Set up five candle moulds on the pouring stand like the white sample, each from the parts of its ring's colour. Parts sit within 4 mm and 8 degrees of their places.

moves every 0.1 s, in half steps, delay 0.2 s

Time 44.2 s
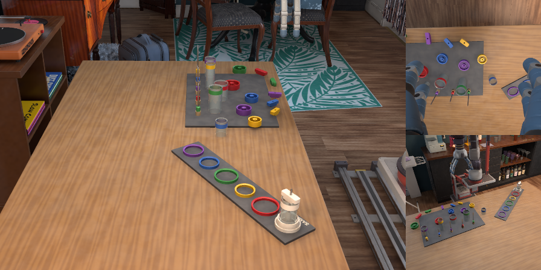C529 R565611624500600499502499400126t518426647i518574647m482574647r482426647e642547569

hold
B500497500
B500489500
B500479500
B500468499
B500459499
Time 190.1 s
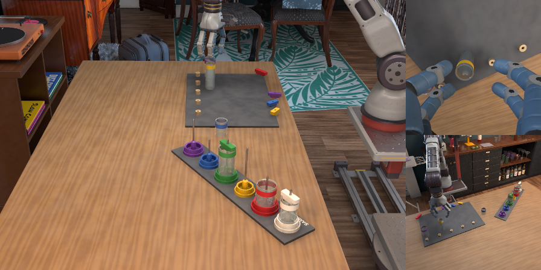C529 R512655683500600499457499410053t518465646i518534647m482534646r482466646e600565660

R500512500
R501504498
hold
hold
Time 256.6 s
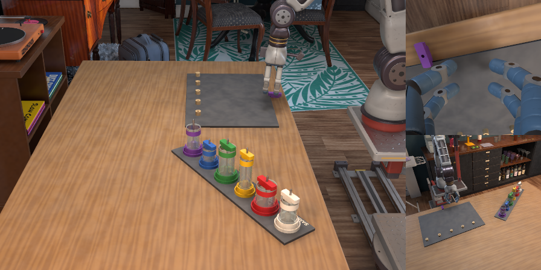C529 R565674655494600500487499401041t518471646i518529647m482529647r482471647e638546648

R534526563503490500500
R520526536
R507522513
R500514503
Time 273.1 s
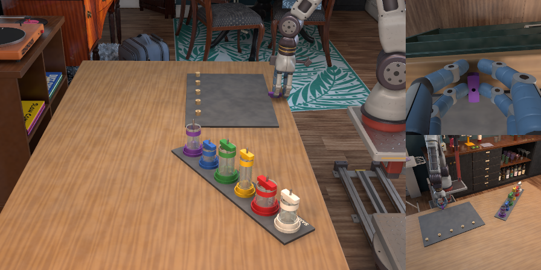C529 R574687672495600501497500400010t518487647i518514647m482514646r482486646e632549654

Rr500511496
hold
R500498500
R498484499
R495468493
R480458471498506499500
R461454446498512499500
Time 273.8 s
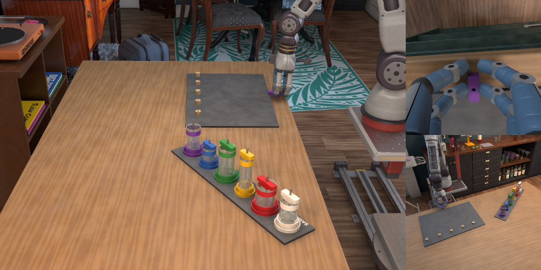C529 R574685671495600501497500400010t518487647i518513646m482514646r482486646e633548653

R449458426498514499500
R445464418500516500500
R442470416498520499500
R442470416497522500500
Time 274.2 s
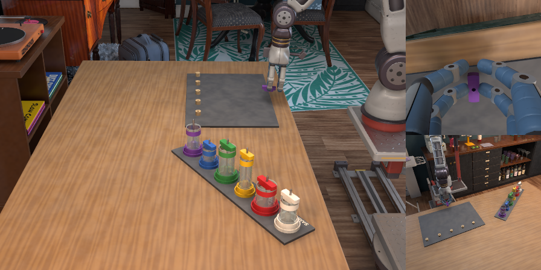C529 R565676659496600501488500401010t518487647i518513646m482514646r482486646e636547649

R441472417497522500500
R441472417498524499500
R442474416498524499500
R443476417497526500500
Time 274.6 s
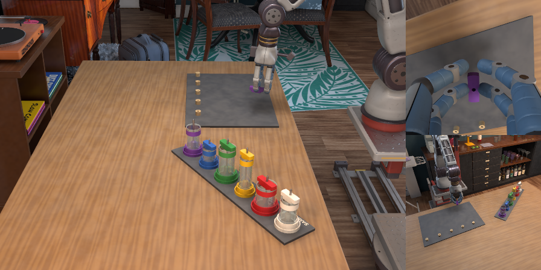C529 R553669641497600501472500404010t518487647i518513646m482514646r482486646e631548644

R443476417497526500500
R442476416497526500500
R442476416498526499500
R441478417498526499500
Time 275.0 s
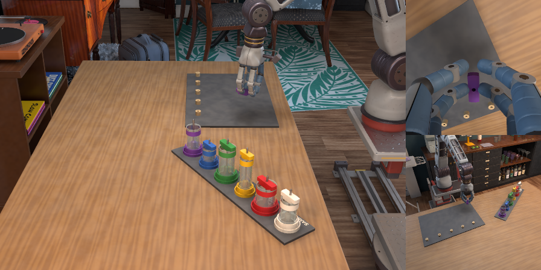C529 R540664622498600501454500411010t518487647i518513646m482514646r482486646e623551638

R441478417497526500500
R442478416497524500500
R442480416498524499500
R442482416498524499500
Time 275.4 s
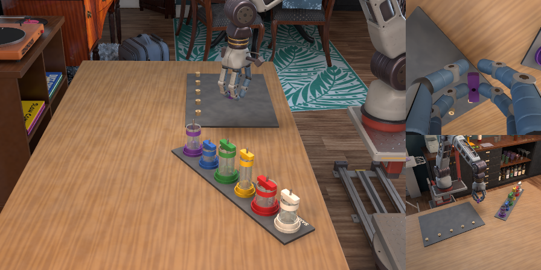C529 R527659604498600500437499422010t518487647i518513646m482514646r482486646e613557630

R440482414498522499500
R440482414497520500500
R439486416499518502500
R442488418500516500500
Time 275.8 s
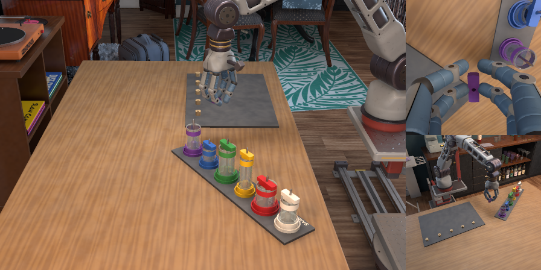C529 R513654583500600500424500435010t518487647i518513646m482514646r482486646e598569618

R451502430500512500500
R464512446499508502500
R480518471499504502500
R493520489
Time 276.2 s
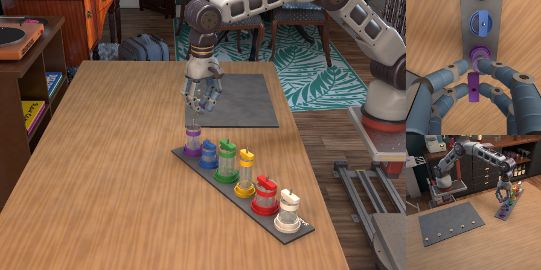C529 R503654569500600500418500442010t518487647i518513646m482514646r482486646e589580610

R500512500
hold
hold
hold
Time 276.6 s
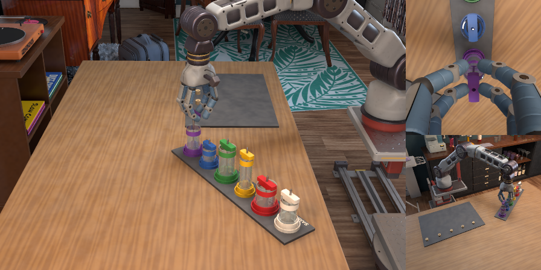C529 R502657567500600500418500443010t518487647i518513646m482514646r482486646e586584608

hold
R497504500
R497508500
R499512502498500499500
R500510500
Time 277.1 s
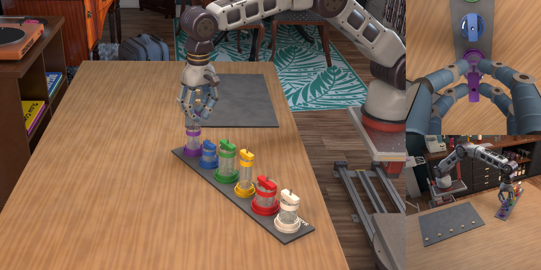C529 R501657567500600500418500443010t518487647i518513646m482514646r482486646e586584608

R500510500
R501510498
R500510500
R500510500
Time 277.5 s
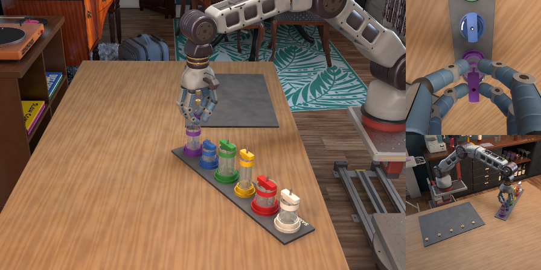C529 R501660567500600499418500443010t518487647i518513646m482514646r482486646e586585608

R500510500
R500510500
R500510500
R500510500
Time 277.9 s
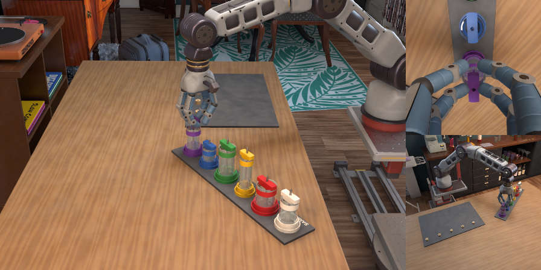C529 R501662567500600499418500443010t518487647i518513646m482514646r482486646e586585608

R500510500
R500510500
R500512500
R500512500
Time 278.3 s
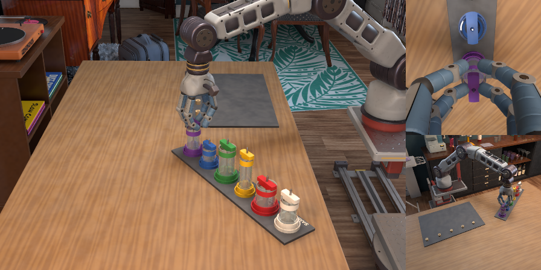C529 R501664567500600499418500443010t518487647i518513646m482514646r482486646e585586608

R500510500
R500508500
R500506500
hold
